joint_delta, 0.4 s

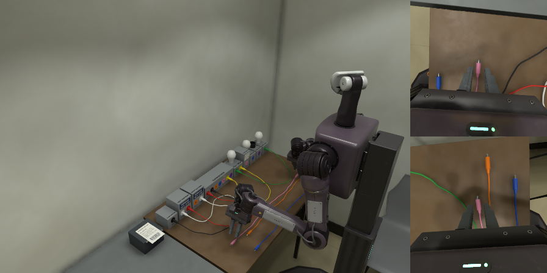R joints -16 5 17 119 -46 -104 119, 344 -356 64, 1 -34 -94, -100 -1 0, 22. L joints -16 2 15 120 -52 -107 127, 340 323 63, -1 34 -94, 100 0 0, 22. Torso joints 752. Base. Camera -244 1229 1132, 56 -68 -47, -77 -64 -1

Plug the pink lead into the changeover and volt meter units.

R503503499494500502500500 L504502498496501500501500
